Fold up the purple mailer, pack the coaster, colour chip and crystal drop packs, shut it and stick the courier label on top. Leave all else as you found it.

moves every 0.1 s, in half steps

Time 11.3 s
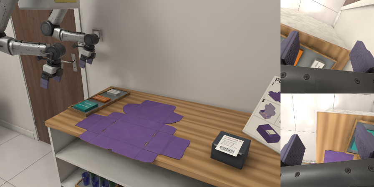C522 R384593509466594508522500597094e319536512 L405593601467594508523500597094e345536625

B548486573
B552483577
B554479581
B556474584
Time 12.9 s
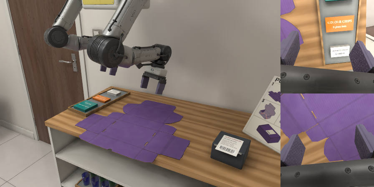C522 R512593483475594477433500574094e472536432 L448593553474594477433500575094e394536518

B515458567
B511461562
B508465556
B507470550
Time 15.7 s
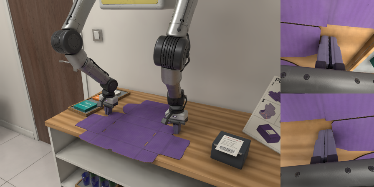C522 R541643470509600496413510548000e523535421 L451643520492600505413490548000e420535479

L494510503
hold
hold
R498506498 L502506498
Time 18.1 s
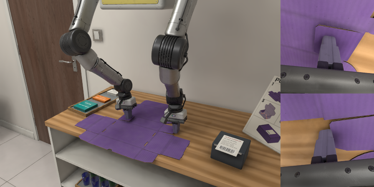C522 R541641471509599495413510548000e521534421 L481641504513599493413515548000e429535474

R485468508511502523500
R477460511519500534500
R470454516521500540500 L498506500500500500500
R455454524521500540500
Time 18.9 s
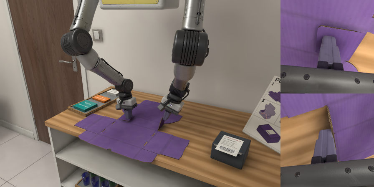C522 R525628479471594516418467546000e534529410 L481640503512599493413514548000e431535473

R429520542
R442526534500500500500 L496506503
R449538529497500496500
R462546521492500485500
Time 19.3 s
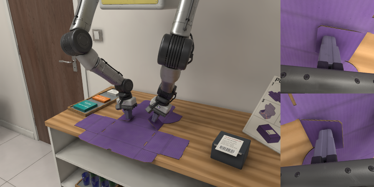C522 R513635486472595516417468546000e525534418 L481640503512599493413514548000e431535473

R476544513487500478500 L494502503500500498500
R485532508487500476500 L489482508494500487500
R495520505489500481500 L483462510487500478500
R496508503494500489500 L485466508489500481500
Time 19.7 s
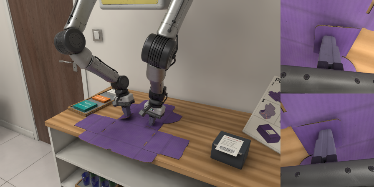C522 R511641487487599507413485548000e513535428 L479636505522597488415525547000e423534476

R498504500497500496500 L494486501495500491500
hold
hold
hold
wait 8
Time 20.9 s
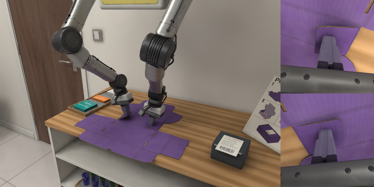C522 R511641487488599507413486548000e512535429 L479635505524596487416528546000e420534477

R497474496497500496500 L496474499503500506500
R497444490497500492500 L487448490506500511500
R492420469495500493500 L465444464508500515500
R489420445495500491500 L442460443508500515500
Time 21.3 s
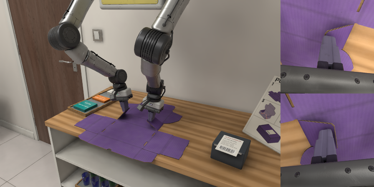C522 R510631485492600505413491548000e507528424 L476627502518598490414521547000e419527470

R484450413495500491500 L424484429508500515500
R481488390495500491500 L412504427508500515500
R493514376495500491500 L402520430508500517500
R501520373495500491500 L393528438506498517500
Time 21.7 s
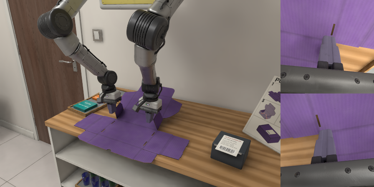C522 R507626464499600501412498548000e503515414 L458626488507600496413508548000e416514460

R516522375495500491500 L396526449508500515500
R522522380495500491500 L397524455508500515500
R522524378495500491500 L395522452508500515500e495482491
R520528380495500491500 L397526453508500513500e479494507
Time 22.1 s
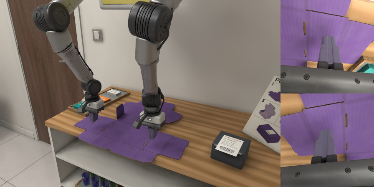C522 R511631438505600497412506548000e505509408 L437631478497600502412496548000e415509458

R518544397497500492500 L410542460506500511500e490516515
R515558417497500496500 L430558471503500508500
R510552454 L466554484
R504534483 L487534496
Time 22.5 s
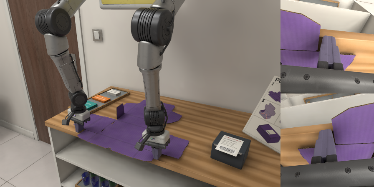C522 R514641421509600495413510548000e507514410 L422641471492600505413490548000e416514461

R498518500 L498516500500500502500
hold
hold
R492500501 L509502493
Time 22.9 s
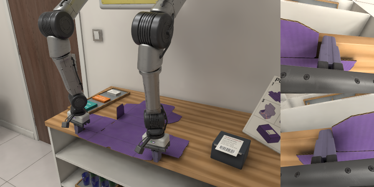C522 R514643421509600495413510548000e507516412 L421643471491599505413489548000e418516461

R484502502 L514500486
L514496484
R490502499500500500500 L507488491498498498500
L506478497494498489500
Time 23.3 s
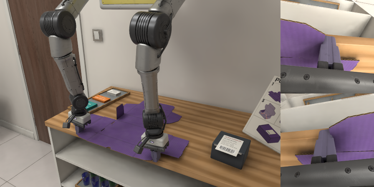C522 R513643421509599495413511548000e505516413 L423642470491599505413489548000e419515460

L510468497489500477500
L517460490484502468500
L524454485479500462500
L535456477479500462500
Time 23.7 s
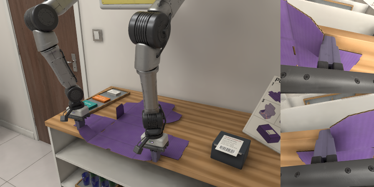C522 R513643421510599495413511548000e504516413 L426634468511599495413512548000e398510469

L543460472481500466500
L552472469487500476500
L556486468490500483500
L562502465
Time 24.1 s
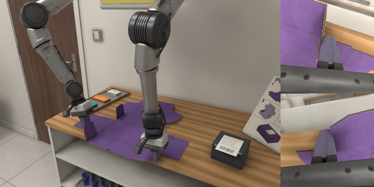C522 R513643421510599495413511548000e504516413 L437628462529595485417532545000e390510477

L564514467
L560528468
L549542475503500504500
L534548485510500515500
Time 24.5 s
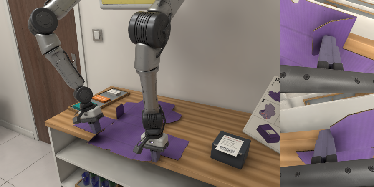C522 R513643421510599495413511548000e504516413 L449634455529594484417533545000e402516471

R492500503 L523546489513500524500
R488496504 L511534492513500524500
R489488506500500502500 L503520496509500521500
R489478510506500511500 L498508498506500511500
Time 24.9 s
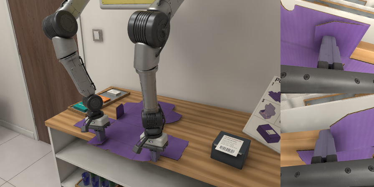C522 R512642421509599495413511548000e504515413 L452641454514599493413516547000e423517460

R487470512513500522500
R484462514518500532500
R474456518521500540500
R463454523521500540500
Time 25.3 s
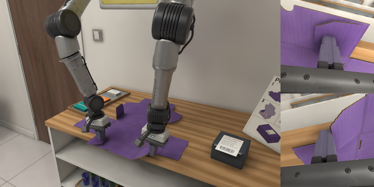C522 R509635423490599506413488548000e523510399 L452641454513599494413514547000e425516458

R453460526519500534500
R443472530514500526500
R438484533508498517500
R434500535505500509500
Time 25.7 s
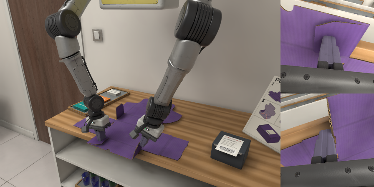C522 R498629429471595515417468545000e534511396 L452641454513599494413514547000e425516458

R434512535503500504500
R442528532500500500500
R451540529497500494500
R467548523492500485500
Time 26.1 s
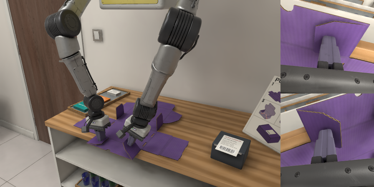C522 R486634435472595516417467545000e522516403 L452641454513599494413514547000e425516458

R478546513487500478500 L496502501
R487534508487500476500 L491484505492500487500
R492520501489500481500 L483464508487500476500
R494508499492500489500 L479464507489500481500
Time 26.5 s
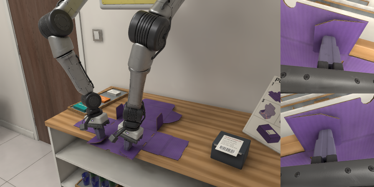C522 R483641437486599508414484548000e503516415 L451637455521597489415523547000e413516463

hold
L502496498498500498500
hold
L498500502
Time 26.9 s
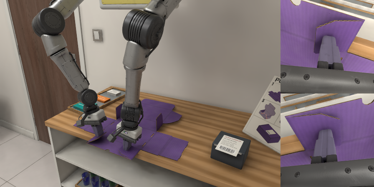C522 R482641437488599507413486548000e500516417 L450635454524596487415527546000e408515466

hold
hold
hold
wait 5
R498480498 L501478506500500500540
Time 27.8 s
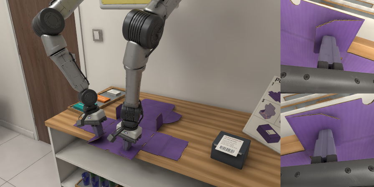C522 R482640437488599507413486548000e500516417 L450635455524596487415527546000e408515466

R497458494500498500500 L506458511500502500540
R492444487500494500500e510454456 L516456514504518499540
R492444487500490500500e550470439 L531470518506534501540
R492444487500486500500e586488432 L540480525508544503540e492510513
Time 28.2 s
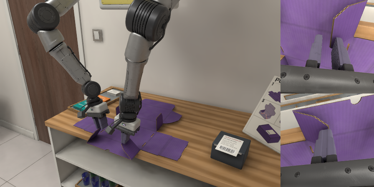C522 R481629435488599506411486543000e503509409 L454627458521597486424525560025e404511465

R472462471501462496500e578504453 L552496529510558503539e501534526
R444488455503428494500e565532485 L567516535515574504500e517562538
R423514466505404491500e543564520 L576530542517586504500
R422532492505396489500e511576551 L578532542517590506500
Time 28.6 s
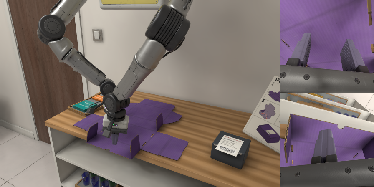C522 R469628429491600503401491493000e516514404 L468630465511599487466516593060e407522473

R422546517503396490500 L574538541517590506500
R425556528501396492500 L570544537517590506500
R449556523501396492500 L550546528517590504500
R478548513503396490500 L524542515517590504500
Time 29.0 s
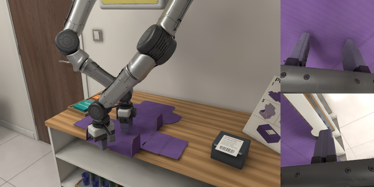C522 R456638433498600500431499427000e510529422 L481639472502600497529503596060e418538484

R496538501501424492500 L501534504513564504500
R500528500500464498500 L498526498504530501500
R500516502 L500516498500506500500
R500506500
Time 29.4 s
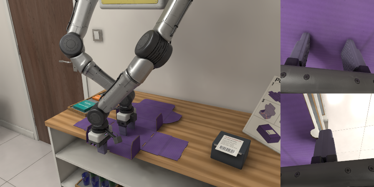C522 R456643433500600501452501412000e509534430 L480642472500600500549500587060e422542489

hold
L500510500
hold
hold
R505500509
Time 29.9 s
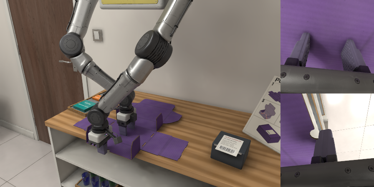C522 R456643433500600500452500412000e509534431 L480642472500600500549500587060e422542489

R508500517500502500500
R506494515
R505486507
R506474511
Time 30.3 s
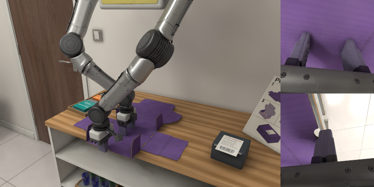C522 R457641435499600500451499413000e510533428 L480642472500600500549500587060e422542489

R508462517502500498500
R513454524507500495500
R516452532515500492500
R521458540521500489500
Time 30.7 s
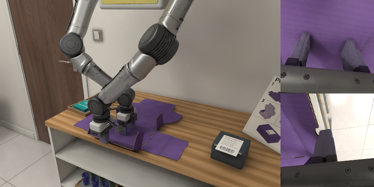C522 R459632438503600505451506413000e512528420 L480642473500600500549500587059e422542489

R524464547524502487500
R529474553524502487500
R530482557524502487500
R530494555522500487500
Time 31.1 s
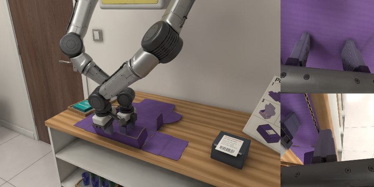C522 R463626447511597520452523415000e514526416 L480642473500600500549500587059e422542489

R526500547521500489500
R518502530513500494500
hold
hold
hold
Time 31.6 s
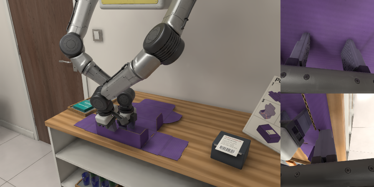C522 R466626451514595527453530417000e516527416 L480642473500600500549500587059e422542489

R497478490502500498530
R495454474500502498500
R516440455494510501500
R554444448488522502500e555466440
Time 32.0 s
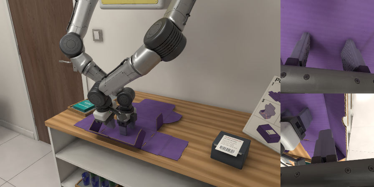C522 R466619446515596525451529418000e517522410 L480642473500600500549500587059e422542489

R588462450480536501500e584486450
R605478458474546501500e600504466
R614488461470552502500e604508478
R613490467470552502500e588498480
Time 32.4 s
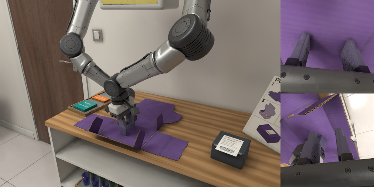C522 R486612437518598503428515432030e536521402 L480642473500600500549500587059e421542489

R608492496470552500500e561494486
R597496527468552502500
R577502564470552502500
R560504587470552502500
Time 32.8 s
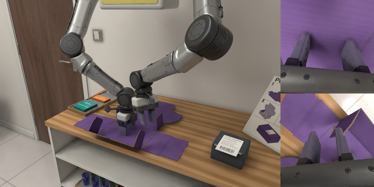C522 R506612441512596475408502462030e545521401 L480642473500600500549500587059e421542489

R546504599470552502500
R546504601468552502500
R544506601468552500500
R542506603470552500500
